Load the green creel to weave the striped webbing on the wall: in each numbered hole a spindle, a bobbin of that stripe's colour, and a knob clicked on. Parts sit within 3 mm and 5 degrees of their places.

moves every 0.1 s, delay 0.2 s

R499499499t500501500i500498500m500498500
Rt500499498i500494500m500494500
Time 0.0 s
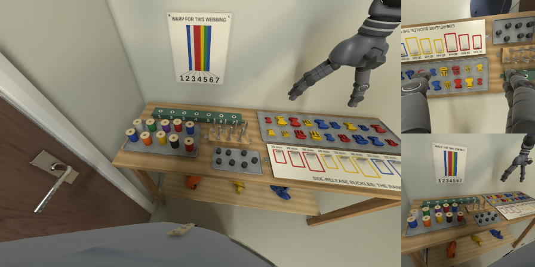C549 R604564351500600501404500528152t500408677i515590678m485590678e659458257

Rt500515505i500476506m500476506
R498498499t500532509i500468507m500468507
Rt500533509i500468505m500468505
Rt500524504i500470502m500470502
Rt500514500i500478499m500478499
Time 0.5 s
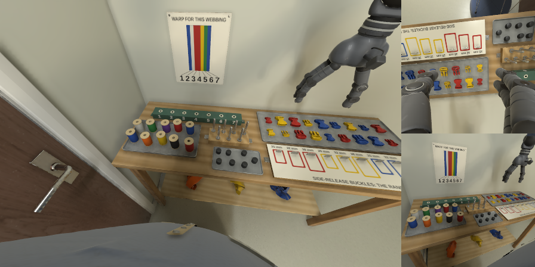C549 R604564351500600500404500528114t500429683i515565684m485565684e659459257

Rt500510499i500483497m500483497
Rt500511498i500488497m500488497
Rt500515496i500490496m500490496
Rt500516495i500491496m500491496
Rt500516494
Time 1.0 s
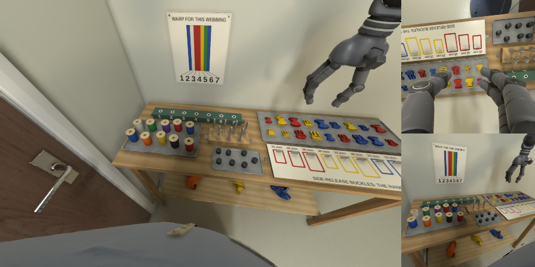C549 R604564351500600500404500528059t500453684i515534682m485534682e659459257

Rt500510495
hold
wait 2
R497498499
R497497499
hold
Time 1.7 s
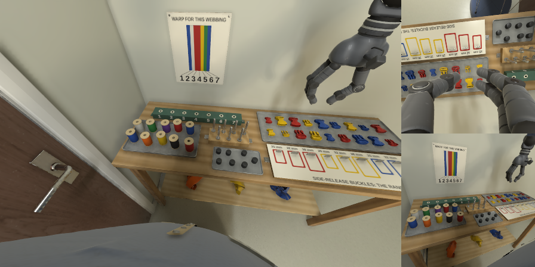C549 R604564351500600500404500528033t500472676i515527679m485527679e659459257

hold
hold
B497502502
B488508508
B475515517
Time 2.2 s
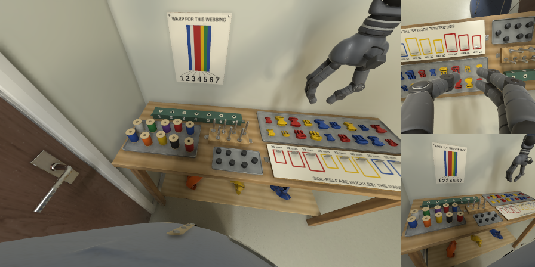C549 R604564351500600500404500528033t500472676i515527679m485527679e659458257

B463522526
B455526531
B450529534
B450529534
B455527531
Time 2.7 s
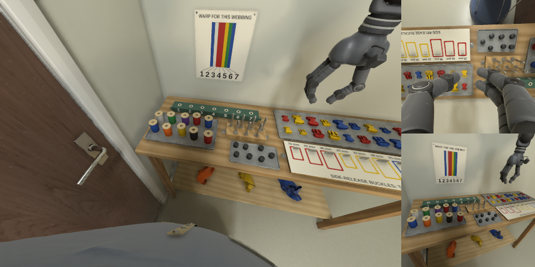C549 R603563350501600500404500528033t500472676i515527679m485527679e661458257

B463522526
B474516518
B487508509
hold
hold
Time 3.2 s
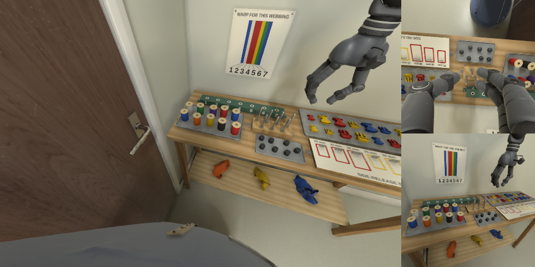C549 R604564351501600500404501528033t500472676i515527679m485527679e661459258

hold
hold
R491498504500493500500t500502500i500498499m500498499
R488501512500485500500t500505498i500495498m500495498
R487503517500482500500t500502500i500498500m500498500
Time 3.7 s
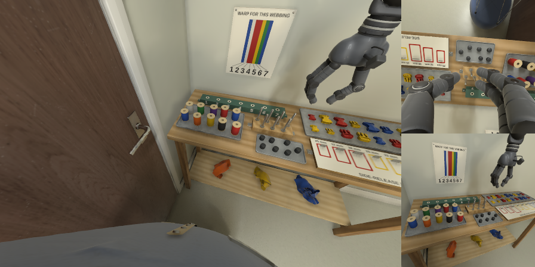C549 R603564351500600500404500527033t500472676i515527679m485527679e658458257

R488502516500482500500t500507498i500494499m500494499
R488501515501482500500t500514496i500489497m500489497e490496514
R487500514501482500500t500499501i500501500m500501500e489495514
R486500514501482500500t500494502e489497515
R487501515501482500500i500507502m500507502e490499516
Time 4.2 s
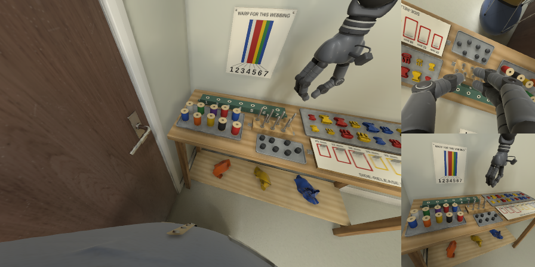C549 R598566359500600500400500495012t500483674i515518676m485518676e653456266

R487502516500482500500e490499516
R487502516500482500500e489499516
R487501516501482500500e489499515
R487501515501482500500
R487501514501482500500e496506518
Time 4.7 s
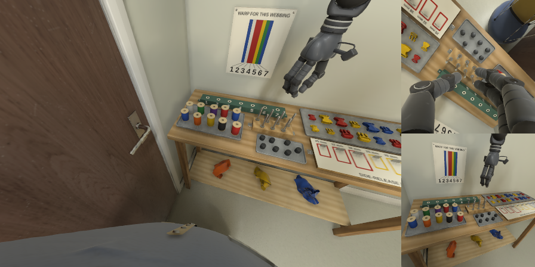C549 R591567368500600500408500462027t500474676i515524678m485524678e646454274

R488501515500482500500e500513520
R488502515500482501500
R487502515500483500500
R486500515501483500500
R486500515501482500500
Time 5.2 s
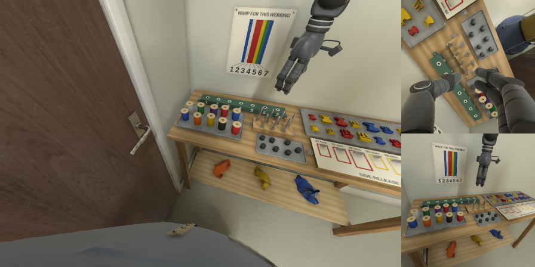C549 R585568377500600500425500434027t500474676i515524678m485524678e642456283

R487501515501482500500
R488502514501484500500
R492501509500490500500
R497499502500496500500
hold
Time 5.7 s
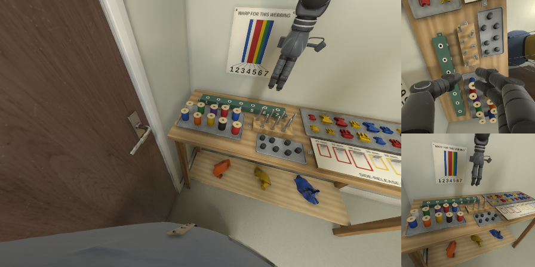C549 R579569385500600500449500414027t500474676i515524678m485524678e635455291

R499498498
hold
hold
R498499500
hold
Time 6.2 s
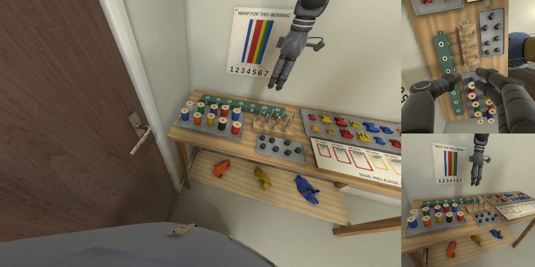C549 R579569385500600500450500413027t500474676i515524678m485524678e634455292

hold
R495510500500499500500t500499500i500502500m500502500e500504507
R491524502500498500500e500510514
R489540504500496500500i500501500m500501500e501519521
R489548503500496500500e505526524
R491546502501497500500e513536525
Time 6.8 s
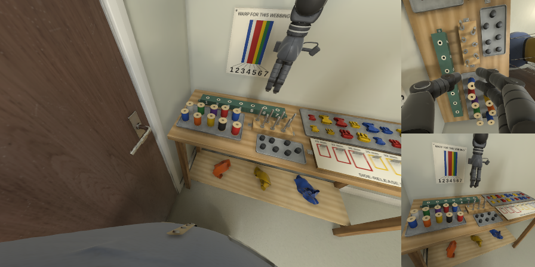C549 R578574386500600500452500412029t500474676i515525678m485525678e633457295

R494537501501498500500e515535520
R497521499e510522511
hold
hold
hold
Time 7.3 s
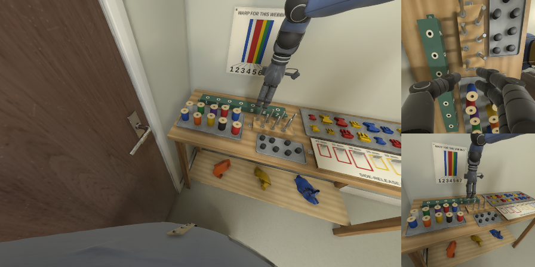C549 R574595387500600500456500410030t500473676i515526678m485526678e637470305

R500513501t500503500i500496500m500496500
R502526502t500504499i500497499m500497499
R501530502499500500500t500517494i500487496m500487496
R500524500t500505499i500496499m500496499
R498517498t500515494i500487496m500487496
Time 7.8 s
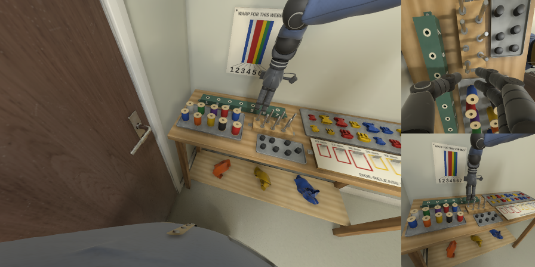C549 R575601387500600500456500410025t500476676i515523678m485523678e638474307

R498511498t500492504i500505503m500505503e501507504
R499505499
Rt500488505i500508503m500508503
Rt500495502
Rt500499500i500501500
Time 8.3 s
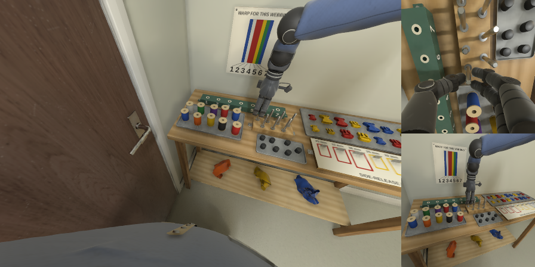C549 R575610387500600500456500410015t500481675i515518677m485518677e638478310

Rt500514499i500489500
Ri500482496
Rt500511499
Ri500490495
Rt500506497i500485492
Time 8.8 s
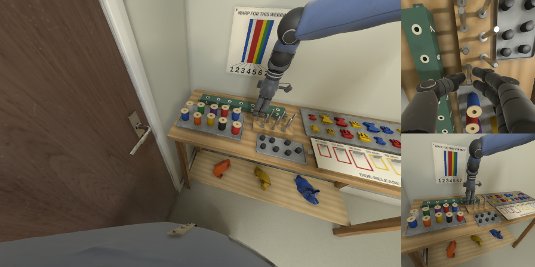C549 R575610387500600500456500410009t500486677i515514678m485522678e638478310

Rt500509496i500480489
Rt500512495i500477487
Rt500514494i500474485
Rt500517492
Rt500519491
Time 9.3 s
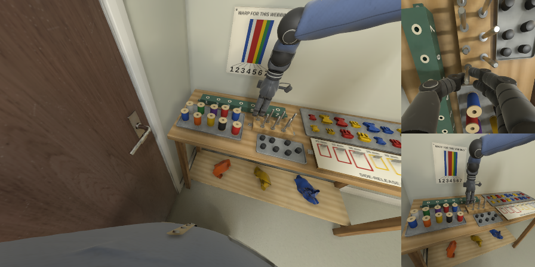C549 R575610387500600500456500410006t500487677i515509676m485522678e638478310

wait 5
R499498499
hold
hold
R499484499
R498471500
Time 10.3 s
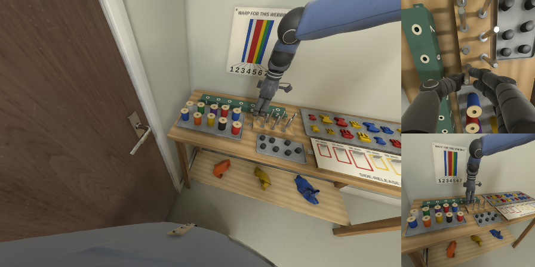C549 R575610387500600500456500410005t500488676i515509675m485522678e639478310

R493469503500499500500
R487478508
R475485518500498499500e476493516
R464490527e466496525
R457494531500498500500e461500530
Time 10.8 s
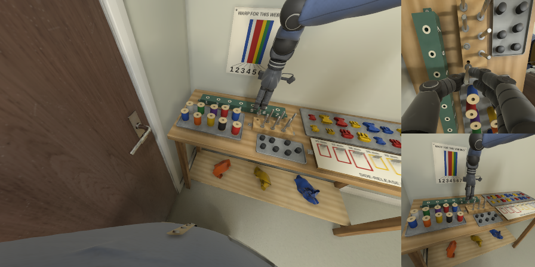C549 R573599389500600500457500410005t500488676i515509675m485522678e636473309

R455496532500497500500
R455496532501497500500
R455497532501497500500
R456498532501497500500e455508527
R455499532501497500500e453509526
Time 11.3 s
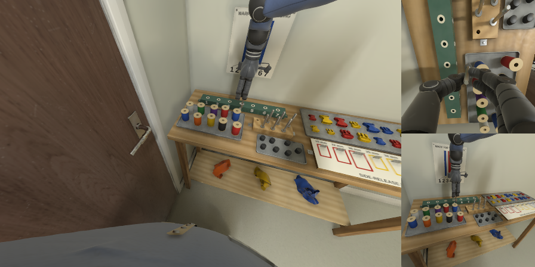C549 R552597405500600499461499408005t500488676i515509675m485522678e616473323

R455499532501497500500e453510524
R455499532e452512523
R456500532501498500500e450514522
R456501531501497500500e449516521
R462502528501497500500e454517517
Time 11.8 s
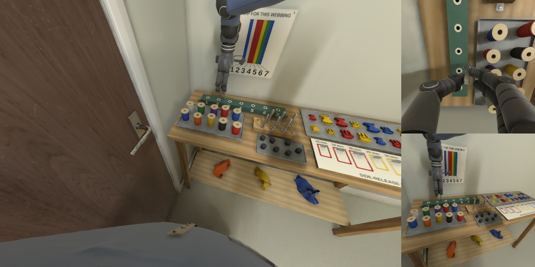C549 R529596423500600499466499406005t500488676i515509675m485522678e590477336

R470503522501498500500e463516513
R483502511e479511508
R494500503
hold
hold
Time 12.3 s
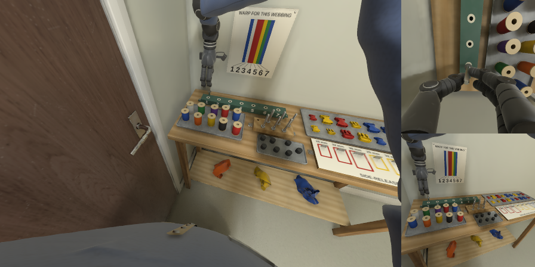C549 R512598435500600499469499405005t500488676i515509675m485522678e569483343

hold
R498502497504500501500
R496506494506500501500
R498506494504500501500
R498505497
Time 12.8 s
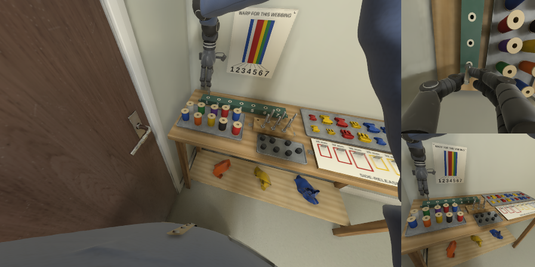C549 R511599436500600502469502405005t500488676i515509675m485522678e571483343

R499505500
R498505499
R499503499
R499502499
R499501499
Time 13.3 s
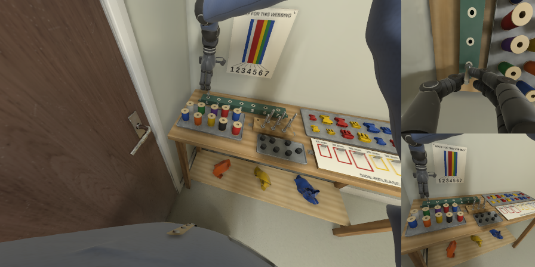C549 R511602435499600505469505405005t500488676i515509675m485522678e575484343

hold
hold
hold
R499508499t500501500i500497499
R499515499t500501500i500499500
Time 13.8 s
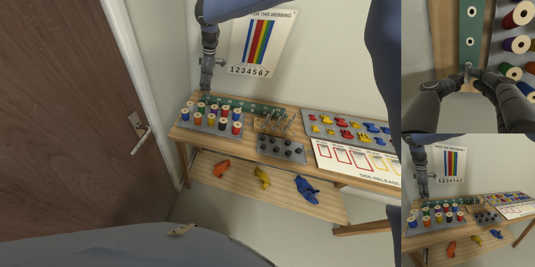C549 R511603435499600505469505405005t500488676i515509675m485522678e575485343

R499512499t500499500i500501500m500502500
Rt500498499i500501499m500503500
R499497499t500496499i500503499m500505500
R499495499t500489499i500509500m500508500
R499483499t500487500i500513502
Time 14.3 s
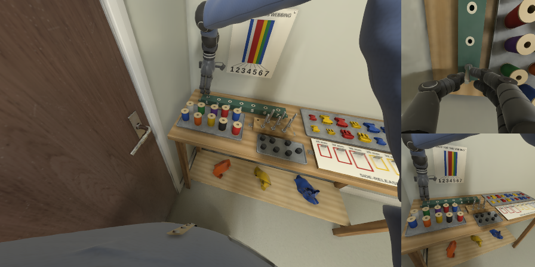C549 R511608434499600505470505405010t500485677i515512676m485524678e576487345

R500471499t500491500m500502500
R503467496m500497500
R508472490i500503501m500496500
R519481481e520483487
R531487472
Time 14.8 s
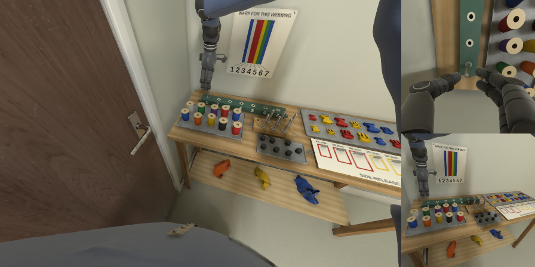C549 R512597433499600505470505405031t500473676i515524678m485528678e576482342

R537492466499500500500m500499500
R539495464498500500500
R540498463
R540499463498500499500e541492479
R539499463e539493478
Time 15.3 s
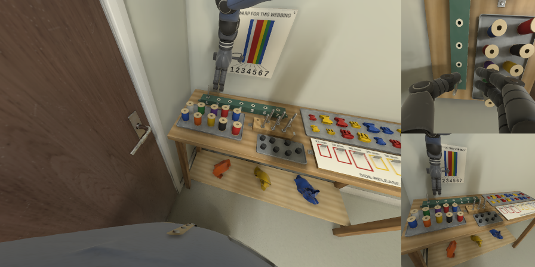C549 R529592418499600505469504405030t500473676i515525678m485526678e595473332

R538499464498500500500e539495477
R539500463498500500500e539497476
R540501463498500499500e538498475
R539501464498500499500e537499474
R539501464e536499472
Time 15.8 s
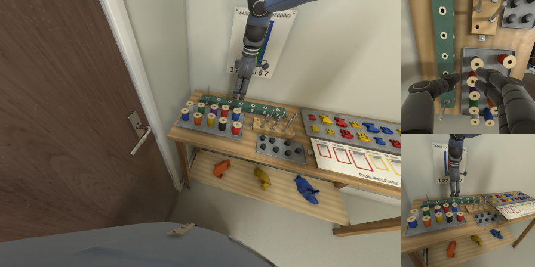C549 R551593398499600503469503405030t500473676i515525678m485526678e618469319

R539501463498500500500e536500471
R538501464498500499500e534502471
R533503469498500499500e529504475
R526506475e523505481
R514503486e512503490
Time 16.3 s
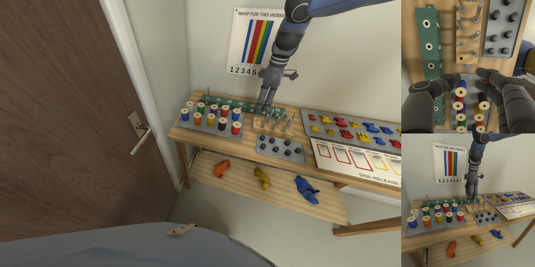C549 R572594380500600501470501405030t500473676i515525678m485526678e638468302

hold
hold
hold
R500512499t500503500i500497500m500496500
R500525499t500504499i500496499m500496499
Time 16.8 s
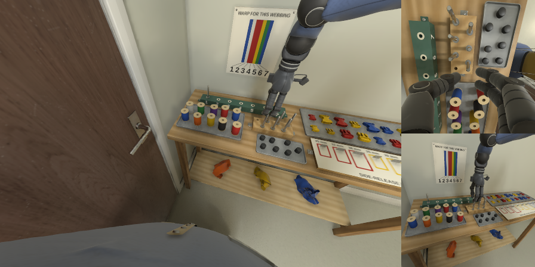C549 R577595375500600500470500405030t500473676i515525678m485526678e644469297

R500529499t500517495i500486496m500487496
R499524499t500502500i500498500m500498500
R498517499t500513496i500489497m500489497
R498511499t500493503i500505502m500505502e506514506
R498505499e506511504
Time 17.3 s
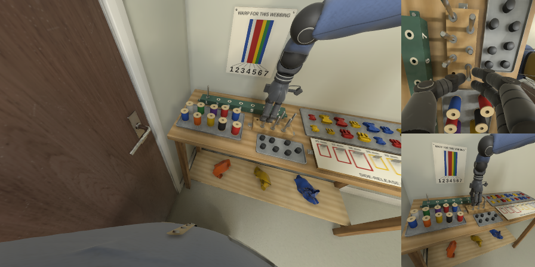C549 R578607375500600500470500405013t500482674i515517676m485518677e645475301

hold
Rm500503501
hold
Rt500510500i500488499
Rt500513499i500483496
hold
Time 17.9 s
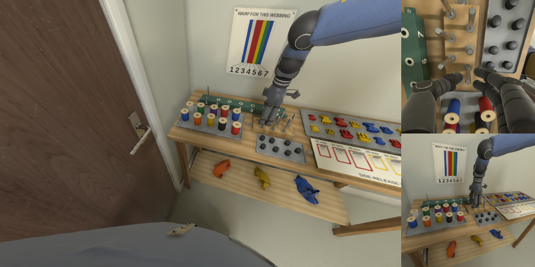C549 R577610375500600500470500405022t500477676i515521678m485522678e646479303

hold
Rt500508498i500487494
Rt500511497i500482491
R499499500t500514495i500477487
Rt500516494i500474485
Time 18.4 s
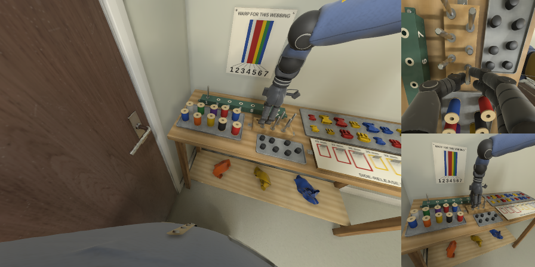C549 R577610375500600500470500405006t500487677i515510676m485522678e646479303

Rt500518492
Rt500520490
hold
hold
R499484499
R498470500
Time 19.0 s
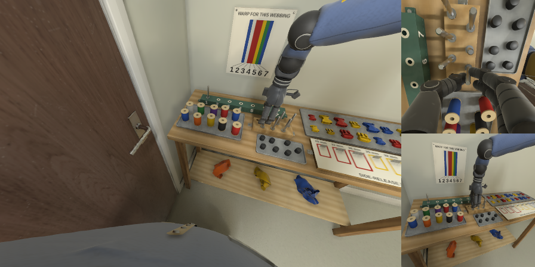C549 R578610375500600500470500405004t500489677i515510676m485522678e646479303

R494466503
R489471509
R480478521e479490513
R470484531500500500500e470493523
R464490537501500500500e466498529
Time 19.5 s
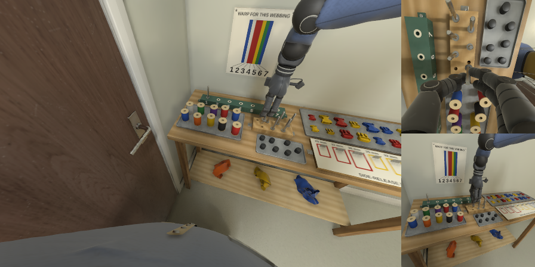C549 R576598377500600500470500405004t500489677i515510676m485522678e644473301

R463494538e465502531
R464496537e465504531
R463497537502500500500e464506531
R463498538e464507529
R463500538e462509529
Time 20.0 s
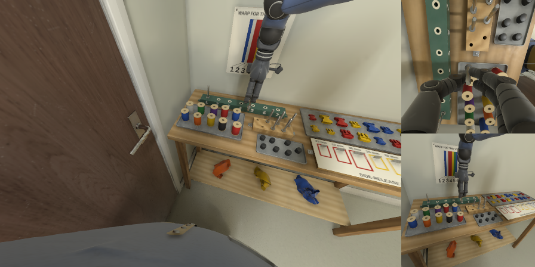C549 R559593395500600500470500405004t500489677i515510676m485522678e626471315

R463501538e461511528
R463502538502500500500e460512527
R463503537e460514526
R465504535502500500500e460515524
R471507529e467515519
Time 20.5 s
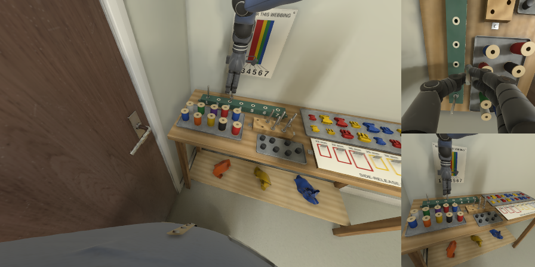C549 R540594416500600502469502405004t500489677i515510676m485522678e604475330

R479509521e476515515
R488505510e488510509
R496501502e497505504
Re501503501
R499498499501500501500
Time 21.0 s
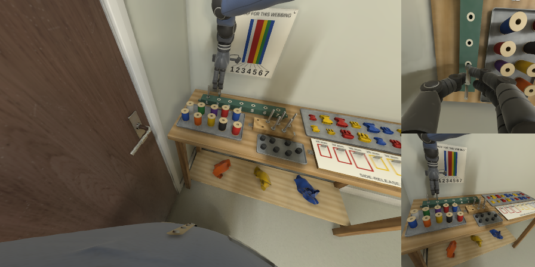C549 R527598429500600503469502405004t500489677i515510676m485522678e589481339

hold
hold
R499503500
R499507500
R500508500
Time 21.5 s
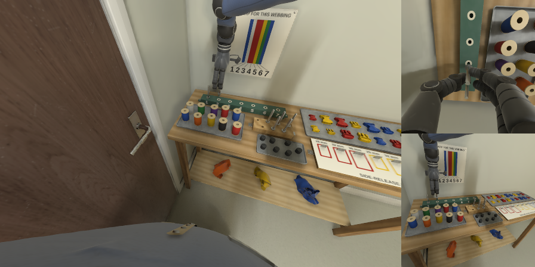C549 R527598430499600504469503405004t500489677i515510676m485522678e590481339

R499506500
R499505499
R499504499
R499503499
R499502499
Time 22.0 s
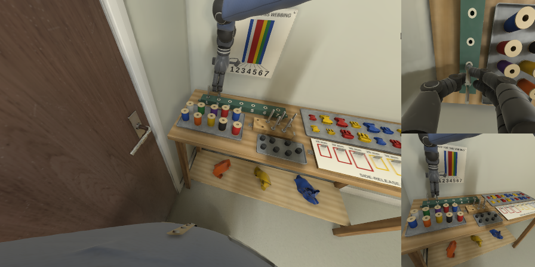C549 R527602430499600504469503405004t500489677i515510676m485522678e590483340

R499501499
hold
hold
hold
R498507499t500501499i500497499
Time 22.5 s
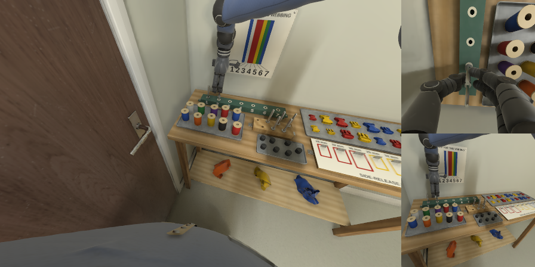C549 R527604430499600504469503405004t500489677i515510676m485522678e590484340

R498515499t500501500i500499500
R499512499t500499500i500501500m500502500
Rt500498500i500502500m500503500
R499497499t500497499i500503499m500505500
R499495499t500488499i500508500m500508500
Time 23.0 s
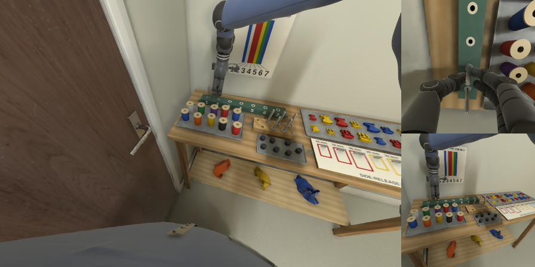C549 R527608430499600504469503405008t500487677i515512677m485522678e591487341

R499484499t500486499i500512501m500507500e493492498
R499472499t500490500m500503500
R501468497i500506501m500498500
R506473493499501499500m500495500
R518482485499502499500i500501501m500496500
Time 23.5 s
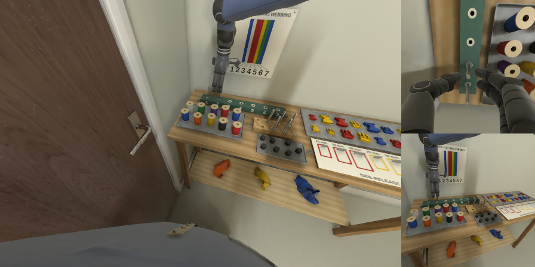C549 R527600430499600504469503405031t500473676i515524677m485530678e590483339

R529489477499503500500
R538494470499504500500
R541495467499504500500e542493479
R541497466499504500500e541494478
R541498467499504500500e540496477
